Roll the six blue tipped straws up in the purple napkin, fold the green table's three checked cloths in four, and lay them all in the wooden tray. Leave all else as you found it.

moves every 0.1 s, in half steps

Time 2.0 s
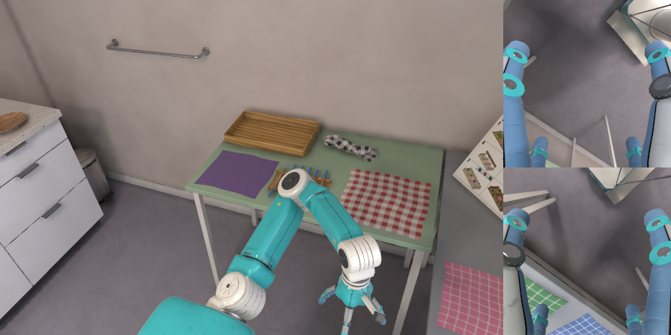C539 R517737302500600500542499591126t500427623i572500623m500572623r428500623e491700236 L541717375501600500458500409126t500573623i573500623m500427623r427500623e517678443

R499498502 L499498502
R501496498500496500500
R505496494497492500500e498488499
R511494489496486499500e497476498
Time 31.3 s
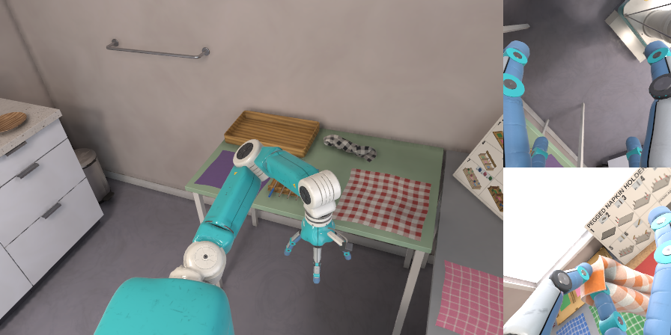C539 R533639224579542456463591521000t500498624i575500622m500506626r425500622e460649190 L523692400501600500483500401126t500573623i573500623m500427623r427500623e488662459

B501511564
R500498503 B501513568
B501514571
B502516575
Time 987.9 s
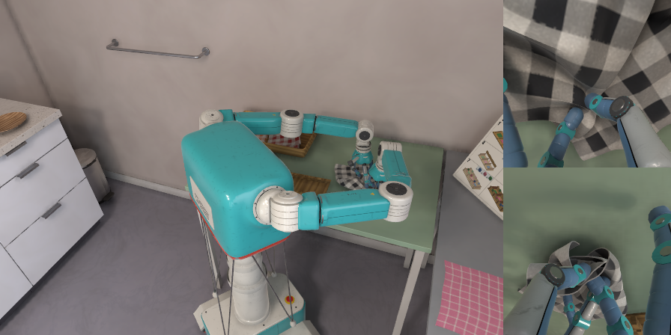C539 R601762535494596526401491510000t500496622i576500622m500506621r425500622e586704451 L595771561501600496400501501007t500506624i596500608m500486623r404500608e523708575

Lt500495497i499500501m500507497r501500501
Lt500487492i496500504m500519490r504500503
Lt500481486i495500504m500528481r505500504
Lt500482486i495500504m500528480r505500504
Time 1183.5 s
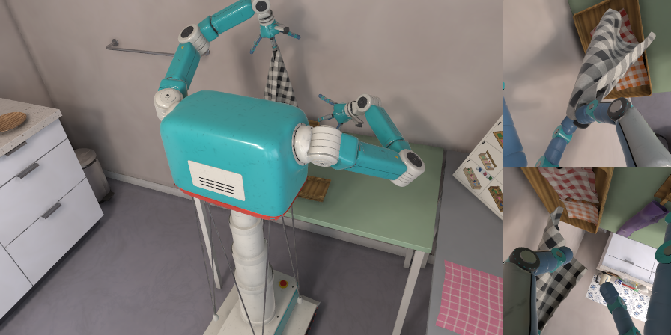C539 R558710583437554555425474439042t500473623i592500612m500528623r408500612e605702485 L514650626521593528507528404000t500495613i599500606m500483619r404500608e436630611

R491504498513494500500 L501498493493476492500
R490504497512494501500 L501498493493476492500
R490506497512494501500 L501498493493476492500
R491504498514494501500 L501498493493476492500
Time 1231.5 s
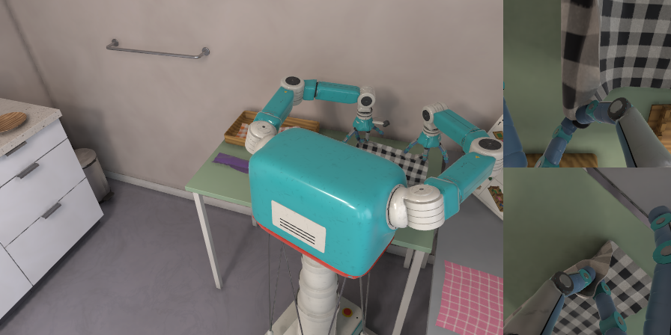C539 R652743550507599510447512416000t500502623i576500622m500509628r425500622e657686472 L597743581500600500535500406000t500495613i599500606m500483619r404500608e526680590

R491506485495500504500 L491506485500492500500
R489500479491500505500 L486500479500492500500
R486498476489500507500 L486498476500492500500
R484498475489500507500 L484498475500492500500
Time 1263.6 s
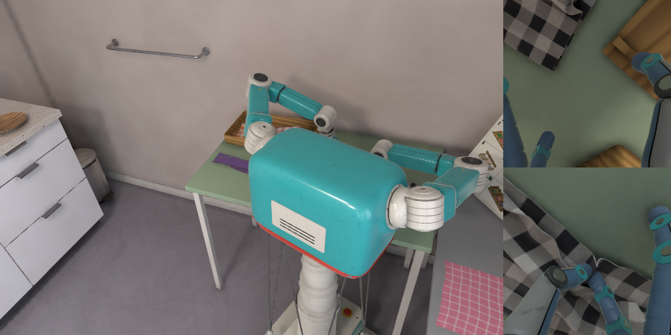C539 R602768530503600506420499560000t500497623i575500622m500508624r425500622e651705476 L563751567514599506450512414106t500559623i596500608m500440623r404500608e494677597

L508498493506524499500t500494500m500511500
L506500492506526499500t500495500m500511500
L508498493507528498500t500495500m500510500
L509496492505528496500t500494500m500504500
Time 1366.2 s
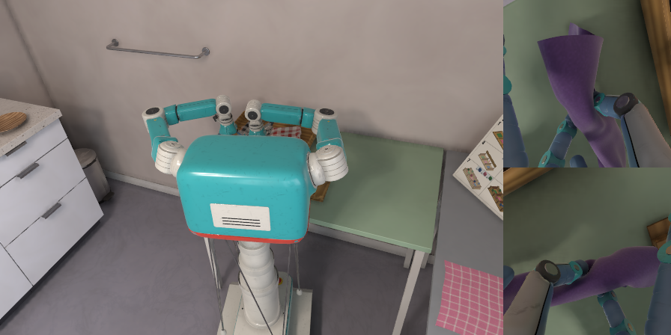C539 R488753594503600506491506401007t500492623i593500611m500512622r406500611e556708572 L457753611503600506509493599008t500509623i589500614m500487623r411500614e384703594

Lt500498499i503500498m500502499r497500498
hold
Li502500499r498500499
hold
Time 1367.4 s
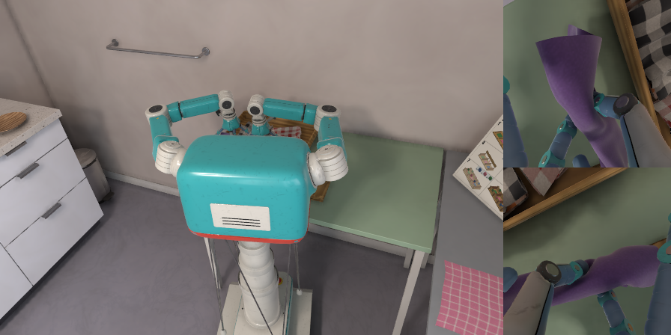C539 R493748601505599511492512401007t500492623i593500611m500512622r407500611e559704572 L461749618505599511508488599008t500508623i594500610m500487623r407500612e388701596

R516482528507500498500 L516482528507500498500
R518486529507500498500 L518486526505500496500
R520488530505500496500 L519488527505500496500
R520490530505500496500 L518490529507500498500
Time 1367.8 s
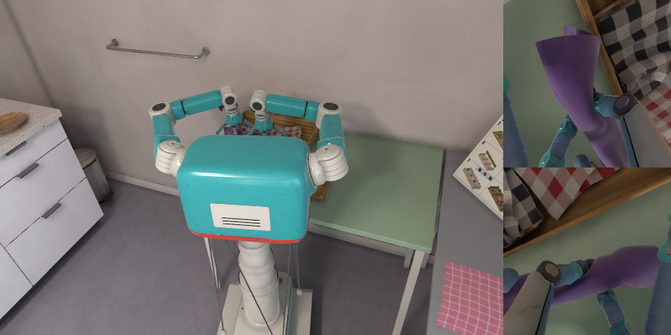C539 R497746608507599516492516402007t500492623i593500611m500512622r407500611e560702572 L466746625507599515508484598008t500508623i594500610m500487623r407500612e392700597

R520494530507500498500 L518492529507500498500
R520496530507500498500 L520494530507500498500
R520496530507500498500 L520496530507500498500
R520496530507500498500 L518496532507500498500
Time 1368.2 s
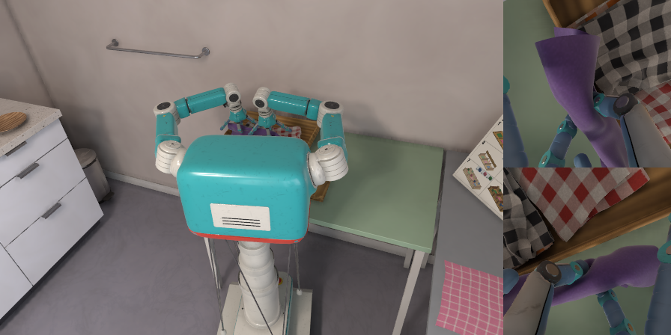C539 R502745616509598520492521403007t500492623i593500611m500512622r407500611e561701571 L470746632509598520508480598008t500508623i594500610m500487623r407500611e397700598

R518496532507500498500 L518496529508500496500
R518496532507500498500 L518496529508500496500
R520496530507500498500 L518496532505500496500
R521496532505500496500 L520496530505500496500
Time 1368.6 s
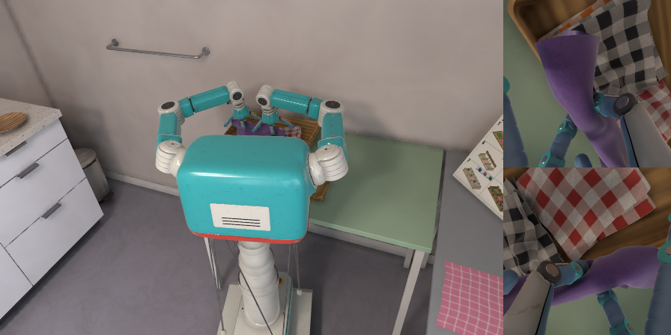C539 R506745622511596524493525403007t500492623i593500611m500512622r407500611e562700571 L474746638511596524507475597008t500508623i594500610m500487623r407500611e402700599

R521496532505500496500 L518496529507500498500
R518496532507500498500 L518496529507500498500
R518498532508500496500 L518498532508500496500r498500498
R520500530508500496500 L520500530508500496500
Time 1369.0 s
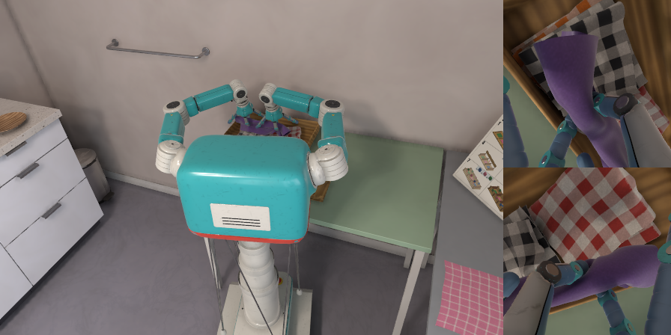C539 R511745631514595529493530405007t500492623i593500611m500512622r407500611e562699571 L479746646513595529507470595007t500508623i594500610m500487623r407500611e407701599

R517500531507500498500 L518500529508500496500
R518502532508500496500 L518500529508500496500
R518502532508500496500 L517502531510500497500
R518502529510500497500 L517504531510498497500
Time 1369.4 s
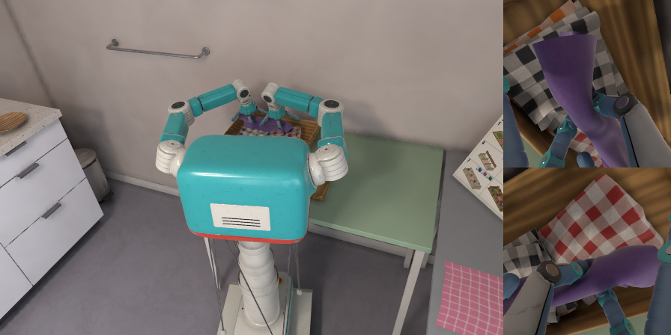C539 R515746638516593534494535407007t500492623i593500611m500512622r407500611e561700572 L483747653516593534506465593007t500508623i594500610m500487623r408500612e412702599

R520502530510500497500 L517504531508498496500
R520504530508500496500 L518502529508500496500
R517504531508500496500 L518502529509500495500
R517504531508500496500 L516504528509500495500
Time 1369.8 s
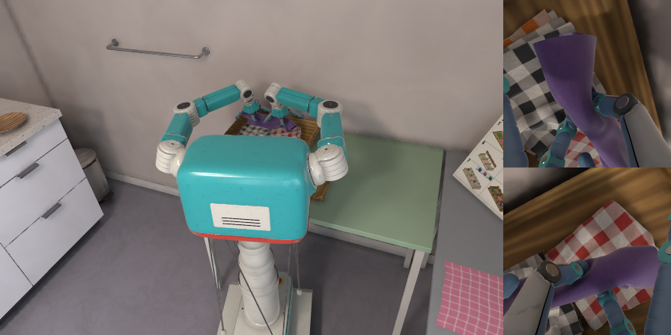C539 R520747645518590540495541409007t500492623i593500611m500512622r407500611e560700572 L487748661518590540504459591007t500508623i594500610m500487623r408500612e417703599

R518504532508500496500 L516506528508500496500
R517508531508500496500 L515508529507500498500
R516512528508498496500 L515510527507500498500
R513514525507498498500 L513514525508500496500
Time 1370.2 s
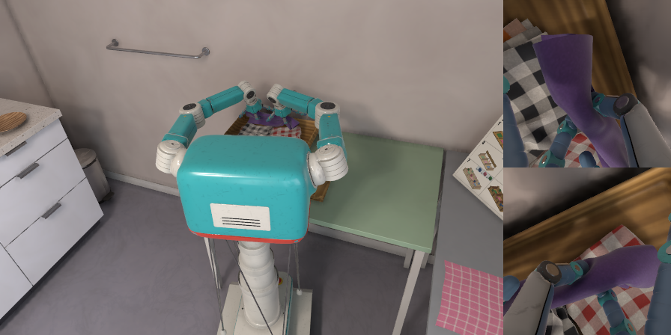C539 R524750653521587545497546411007t500492623i593500611m500512622r407500611e558702572 L491751667521587544503454589007t500508623i594500610m500487623r408500612e423705598

R513516523507500498500 L512518524507500498500
R510518520 L510520520506500499500
R508518516504500498500 L508516516504500498500
R504512511 L504512511
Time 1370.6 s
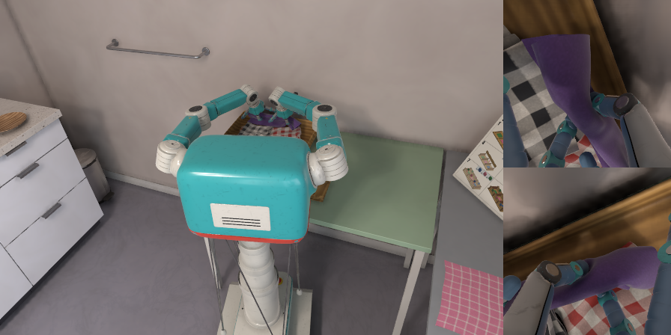C539 R526754658522585548497550413007t500492623i593500611m500512622r407500611e555705572 L493755672522585547503451587007t500508623i594500610m500487623r408500612e428707597

R504508505 L504506505503500500500
hold
hold
L498496499
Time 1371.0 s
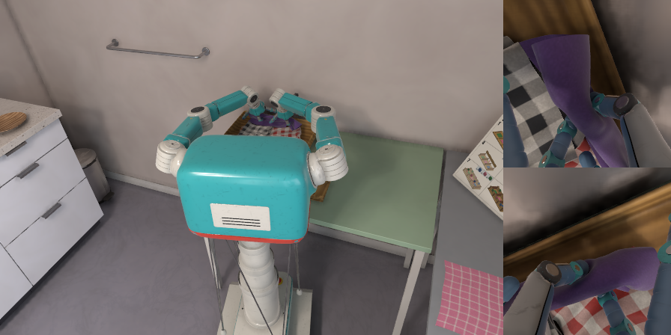C539 R527756659522585548497550413007t500492623i593500611m500512622r407500611e555705572 L494757673522585548503450587007t500508623i594500610m500487623r408500612e430708597

hold
hold
hold
hold
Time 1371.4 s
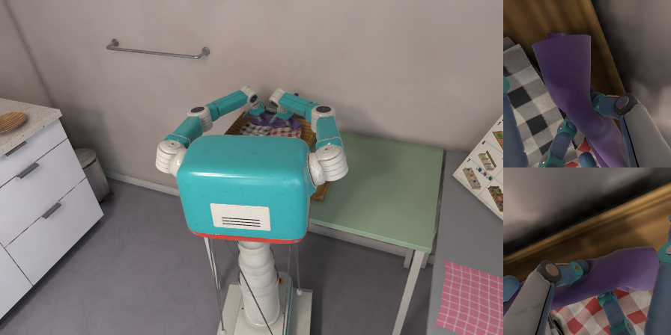C539 R527756658522585548497550413007t500492623i593500611m500512622r407500611e555705572 L494757673522585548503450586007t500508623i594500610m500487623r407500612e430708597

hold
hold
hold
hold
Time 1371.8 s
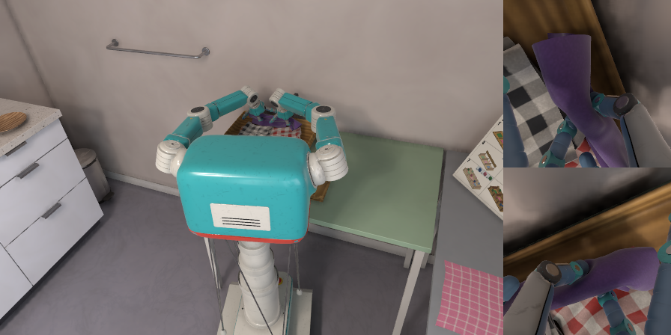C539 R527756659522585548497550413007t500492623i593500611m500512622r407500611e555705572 L494757673522585548503450586007t500508623i594500610m500487623r407500612e430708597

R498498499 L501498498
R500500500 L500502500
R502504501 L502504501
R502506501 L502506501498500499500
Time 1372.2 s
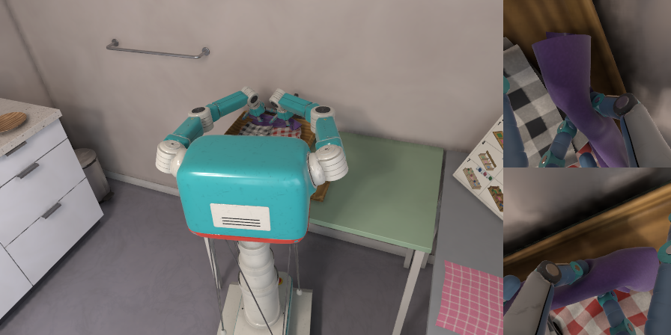C539 R527757659522585548497550413007t500492623i593500611m500512622r407500611e554706572 L494758674522585548503450587007t500508623i594500610m500487623r407500612e431708596

R502506501 L502506501
R502506501 L500506503
R500506503 L500506503
R500506503 L500508503
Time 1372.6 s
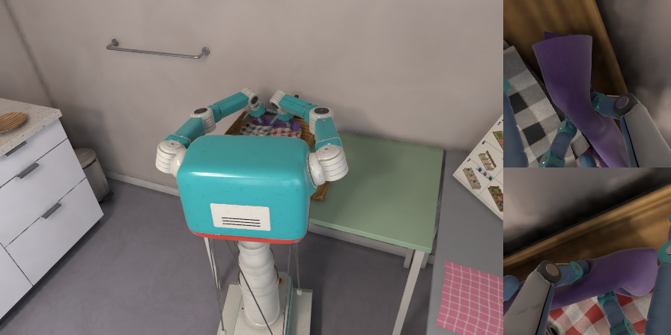C539 R527759660522585548497550413007t500492623i593500611m500512622r407500611e553707572 L494760675522585548503451587007t500508623i594500610m500487623r407500611e433709596

R502506501 L502508501
R502506501 L502506501
R502506501 L502506501
R500508500 L500508500
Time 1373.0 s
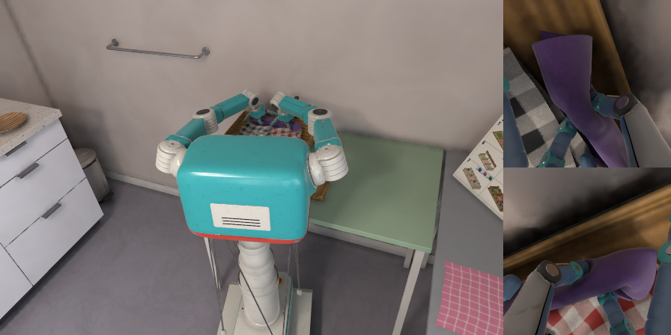C539 R527761661522585548497550413007t500492623i593500611m500512622r407500611e551708572 L494762675523585548503451587007t500508623i594500610m500487623r407500611e435710595

R501508498 L500508500
R501508498 L500508500
R501506498 L500506500
R498506499 L498506499
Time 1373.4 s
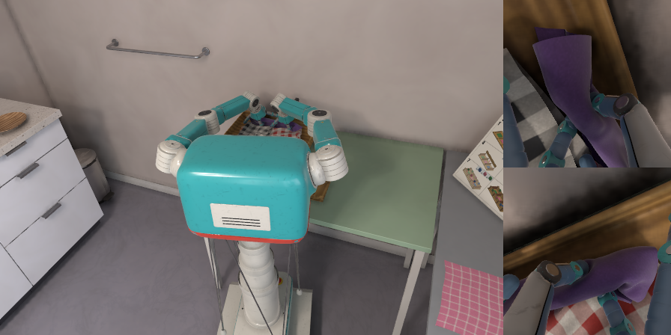C539 R528764661522585548497550413007t500492623i593500611m500512622r407500611e551709572 L495765676523585548503451587007t500508623i594500610m500487623r407500611e437711594

R498504499 L500506497
R500502500 L500504497
R501500498
hold
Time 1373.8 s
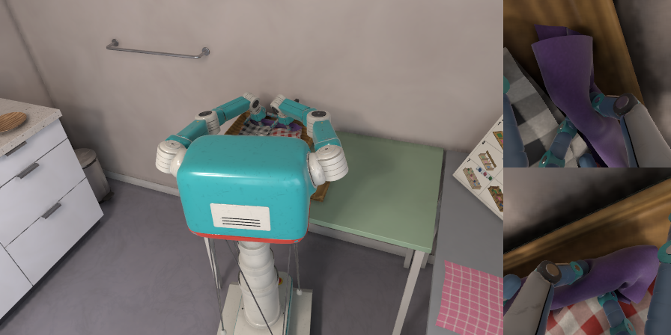C539 R527765661522585548497550413007t500492623i593500611m500512622r407500611e550710572 L495766675522585548503451587007t500508623i594500610m500487623r407500611e438712594

hold
hold
Rt500499500i502500498m500501500r498500498 Lt500501500m500501500r498500498
R501494498t500492501i503500497m500506501r497500497 L498494499t500508500i501500499m500495500r497500497
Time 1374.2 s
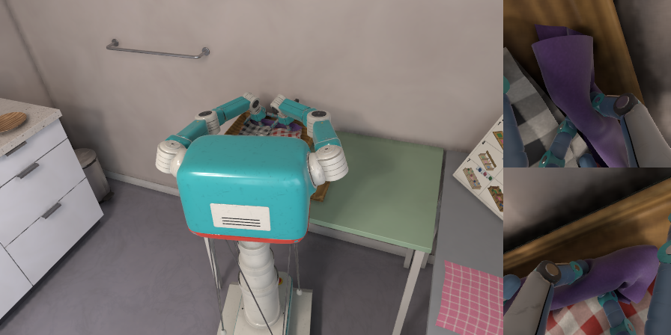C539 R528765661522585548497550413008t500492623i593500611m500513623r407500611e550710572 L495766675522585548503451587009t500509623i594500610m500487623r407500611e438712594

R501492498t500484501m500512501 Lt500516500m500488500
R498492499t500482500i502500498m500514500r498500498 L501492498t500517500i502500498m500486500r498500498
R498492499m500510500 L501492498m500489500
L500494497i501500499
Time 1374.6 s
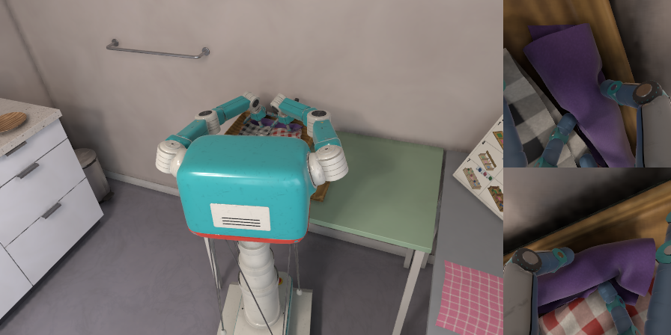C539 R528764661522585548497550413039t500473623i592500612m500526623r407500612e550710572 L495766676523585548503451587039t500527623i596500608m500474623r407500612e438712594

R500494497i502500498r498500498 L500494497r498500498
R500494497 L498494499
R501492498i504500496r498500498 L500492497r498500498
Rr496500496 Lr496500496
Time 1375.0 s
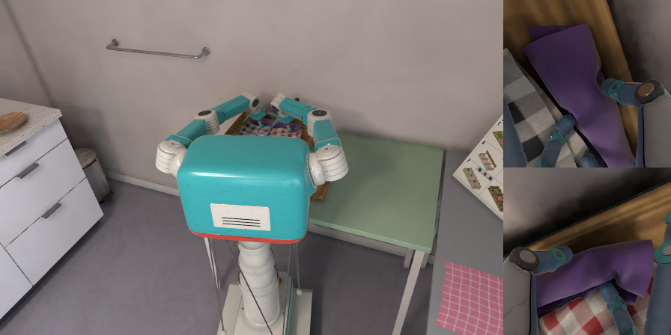C539 R528763661522585548497550413042t500472623i592500613m500527623r409500613e551709572 L495765675522585548503451587042t500528623i596500608m500472623r409500613e437711594

hold
R498496499
hold
hold
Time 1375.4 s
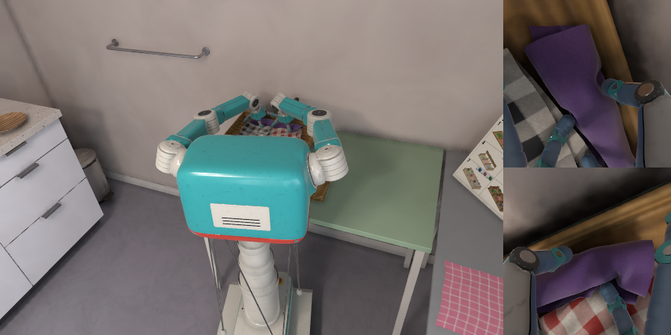C539 R528763661522585548497550413042t500472623i592500612m500527623r408500612e551709572 L494765675522585548503451587042t500528623i596500608m500472623r408500612e437711594

hold
R499492494 L498490496
R497484490 L496482492
R494474488 L494474488
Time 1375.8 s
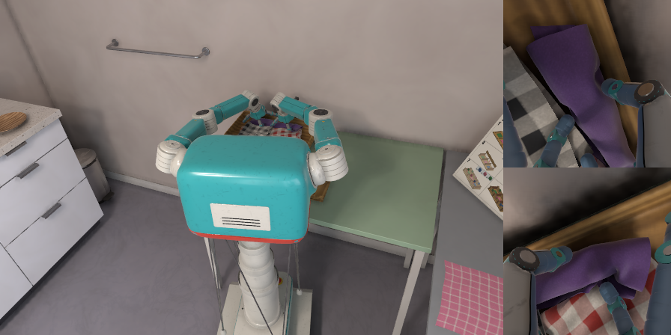C539 R527761660522585548498550413042t500472623i592500612m500527623r408500612e552709572 L494763675522585548503450587042t500528623i596500608m500472623r408500612e435711595

R494468485 L494470485e467484510
R495464484499502502500 L492464484
R493462482498502503500 L492460481497500500500
R492460481496502502500 L492458481493500502500
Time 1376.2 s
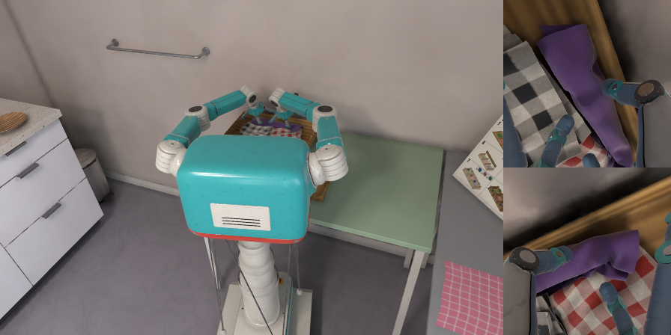C539 R526754656522586547496549413042t500472623i592500612m500527623r408500612e556705572 L492755671522586547503452588042t500528623i596500608m500472623r408500612e428707597

R493458479495502504500e510472503 L493458482493500502500
R496458482494502505500 L492460481495500504500
R495460481494504505500 L493460479495500504500
R494462478494506505500 L492460481493500502500
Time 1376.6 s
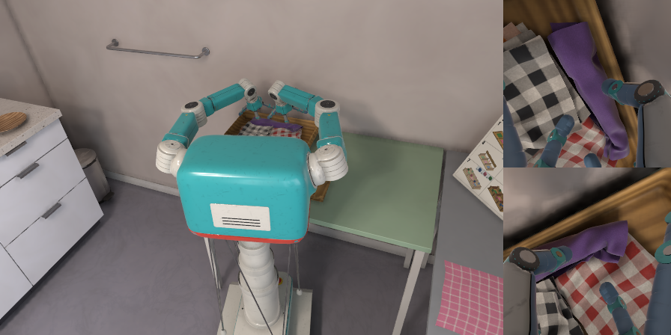C539 R524745652520588543492545411042t500472623i592500612m500527623r408500612e558700572 L491747667520588543504456590042t500528623i596500608m500472623r408500612e425703598

R496464479494506505500 L489464481493498502500
R497470478494508505500 L486468482493498502500
R497474475495510506500 L483472482492498504500
R498474473495512506500 L483474482490498503500
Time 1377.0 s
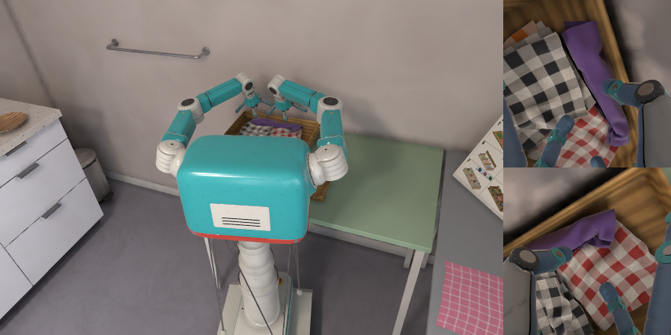C539 R524739647518591538484541410042t500472623i592500612m500527623r408500612e560696572 L488741664517591538503461592042t500528623i596500608m500472623r408500612e422699599

R498476473495512506500 L485474481492498501500
R497476475495512506500 L483474479493496502500
R498474476494512508500 L485474481493496502500
R500474474494512508500 L483474482493496502500
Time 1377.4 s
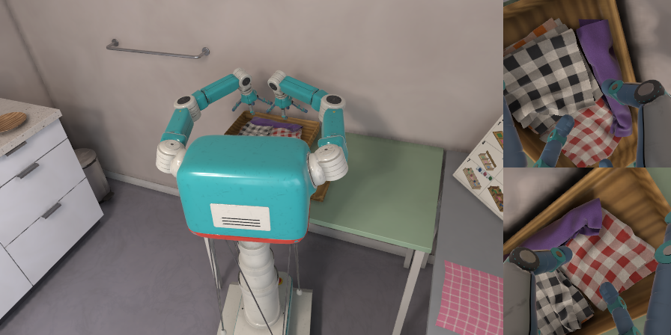C539 R523735643517593533475536410042t500472623i592500612m500527623r408500612e563694571 L484737660515593534501466594042t500528623i596500608m500472623r408500612e419696599

R498476473497510508500 L483474482492498501500
R498476473497510508500 L483474482492498501500
R498476473495512506500 L485474481493496502500
R498476476495512506500 L485476481493496502500
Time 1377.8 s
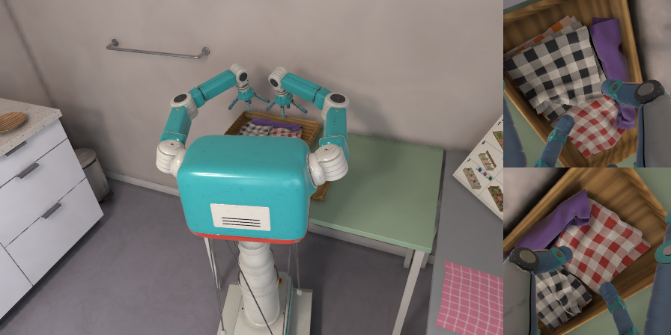C539 R523730636514595528464531412042t500472623i592500612m500527623r408500612e565693571 L480731656513595528499472596042t500528623i596500608m500472623r408500612e416693599

R499478479495510506500 L484478485493498502500
R498484483496506505500 L490482487
R499488489498504503500 L495486491497498500500
R499492492 L496492495497498500500
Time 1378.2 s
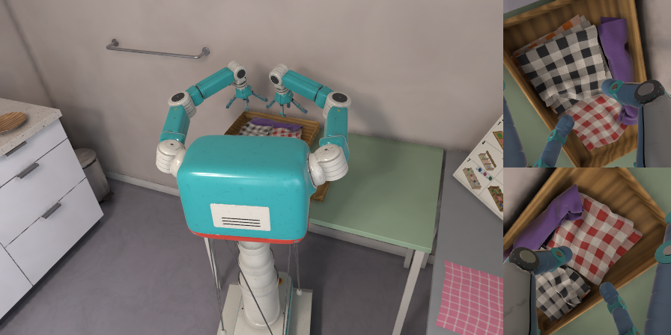C539 R522727633512596525459528413042t500472623i592500612m500527623r408500612e567692570 L478728654512596525498475597042t500528623i596500608m500472623r408500612e414692599

hold
hold
hold
R502496491499504502500t500492500m500509500 L500502497499502502500t500491500m500509500
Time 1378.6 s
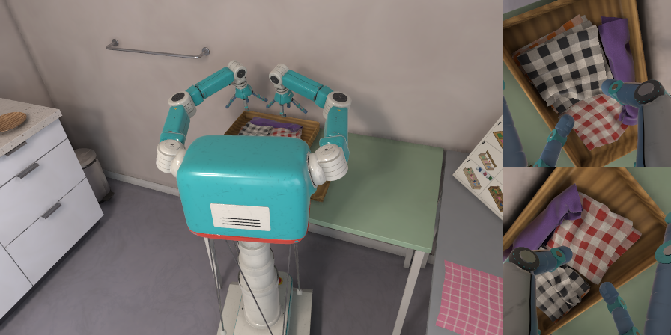C539 R522727633512596525459528413043t500472623i592500612m500528623r408500612e567691570 L478728654512596525498475597041t500527623i596500608m500472623r408500612e414691599

R505492481499506502500t500483500m500517500 L501508493499504502500t500488500m500512500
R506488472499508504500t500477500m500524500 L501516488498508503500t500498499m500503499
R507486465498510506500t500475500m500527500 L501520488496510505500t500493497i498500502m500511496r497500497
R510486457498512506500t500474500m500528500 L503524487496512505500t500499499i500500501m500502499r496500496e502504501
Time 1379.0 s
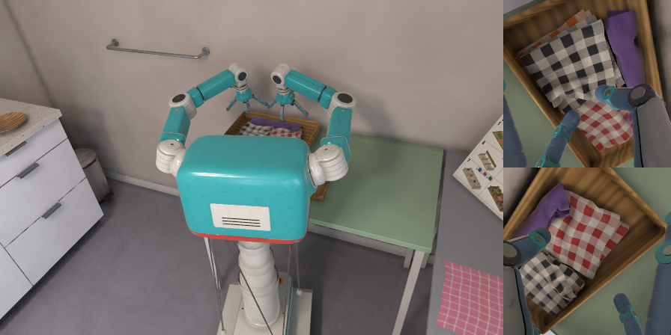C539 R524725627510597523452525416098t500444624i592500612m500555624r408500612e571692569 L479733652510597522505478597021t500518622i596500609m500483622r408500612e415693599

R510484455499512507500t500482500m500522499e538488487 L502528484494512505500t500493498i498500502m500508497r497500497
R510482452498514506500e541472483 L502528484494512505500t500491496i496500504m500512494r499500499
R511482453498514506500t500495499e537470481 L502528484494512505500t500489495i494500505m500516492r502500502
R511484453498514506500e535474481 L502530484494512505500t500503503i502500498m500496504r495500496
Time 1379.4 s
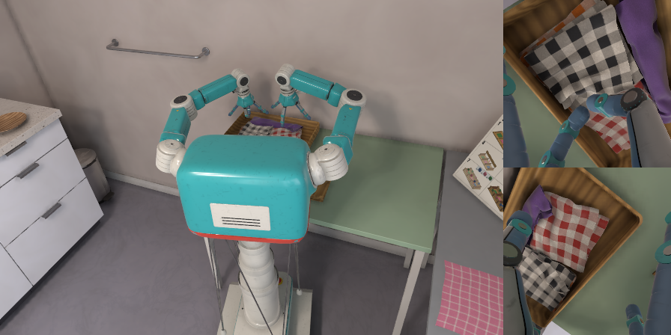C539 R526722616508597522443522421126t500429623i592500612m500573623r408500612e579687565 L479740649508598516515483597000t500508618i592500613m500495616r410500614e415695599

R511482453498514506500e532478482 L503528487495512506500t500505503m500494504
R512484451497514508500t500499500 L503526487496512505500t500499500i501500499m500501500r497500498
R511482453498512506500 L503522490495510504500t500503502i503500498m500495503r497500498
R512486451496512505500e526484482 L503524490495508504500
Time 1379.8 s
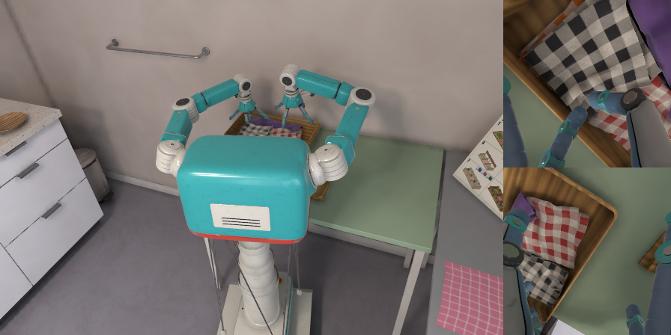C539 R528719606505598520434518427126t500427623i592500612m500573623r408500612e586684561 L480746646505599511524488596010t500513622i596500609m500489621r405500609e417698599

R514488453495514504500e526476480 L503522492496506502500m500494503
R514488453496514502500e527478478 L502520494498504503500
R514488453498514503500 L502520494498504503500
R514488453498514503500 L505520494496506502500
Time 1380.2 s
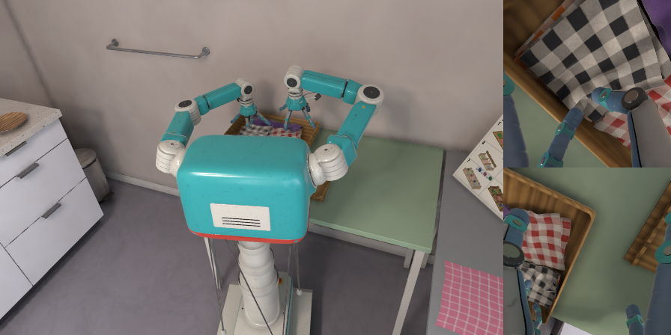C539 R531717597505598517427515433126t500427623i592500612m500573623r408500612e592680556 L480751645504599509527490596017t500516623i595500610m500485623r405500610e418701599

R514488453495514504500 L505522494496506502500r498500498
R514488453495512504500 L504520495496506502500
R514488453498512503500 L504520495
R512490451498514503500 L505520494499504502500
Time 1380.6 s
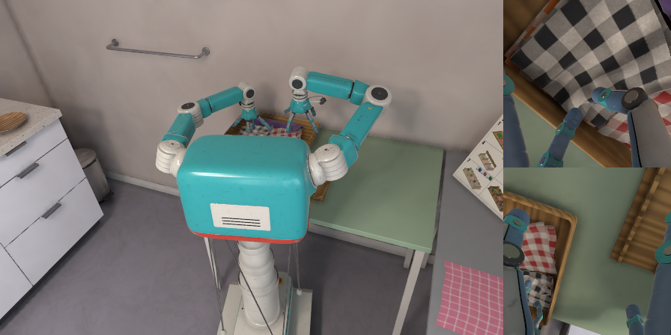C539 R534715585504599514419512442126t500427623i592500612m500573623r408500612e598679552 L481757644503600506531494595017t500516623i595500610m500485623r405500610e421703599

R511492453496514502500 L505518494499504502500
R507494458496512502500 L504516495
R505496461495510504500 L505514496
R504498468496508502500 L505510496
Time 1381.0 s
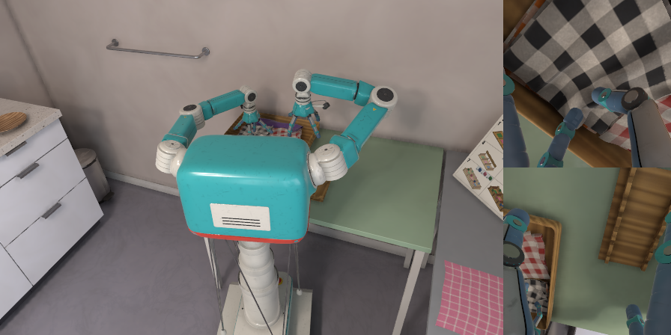C539 R536715576503599511414508449126t500427623i592500612m500573623r408500612e601678548 L482761643502600505533494594017t500516623i595500610m500485623r405500610e422706598

R504498478497506500500 L502506497
R501496488
R499496494
hold
hold
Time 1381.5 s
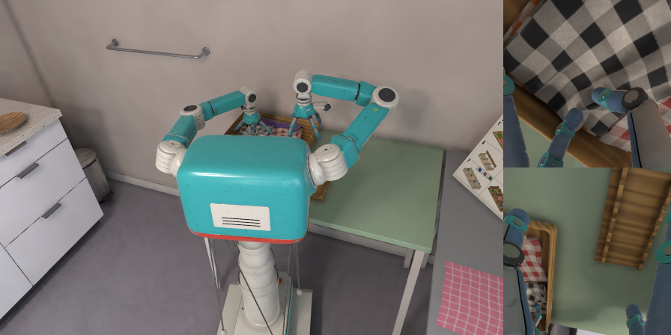C539 R536715574503599510413507451126t500427623i592500612m500573623r408500612e602677547 L482762643502600505533494594017t500516623i595500610m500485623r405500610e422706598

L500498497
L501500498
L501500498
L502502497
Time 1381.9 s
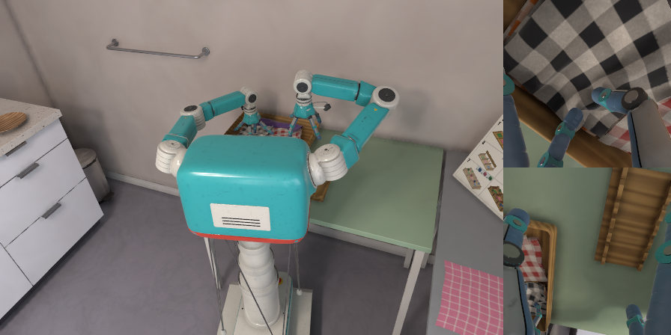C539 R536715574503599510413507451126t500427623i592500612m500573623r408500612e602677547 L483762643502600505533494594017t500516623i595500610m500485623r405500610e422707598

L502506497
L504506495
L505506496
L505508496498500499500
